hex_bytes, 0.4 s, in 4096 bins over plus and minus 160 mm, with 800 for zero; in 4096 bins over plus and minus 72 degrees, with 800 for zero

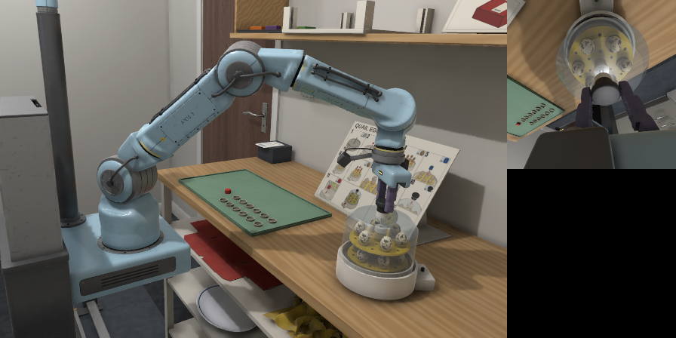R 297 320 842, 0 100 1, 10 1 -100, 36. Base. Camera 514, 1 30 96, 100 -4 0

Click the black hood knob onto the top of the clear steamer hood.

80180083D800800800499800800800
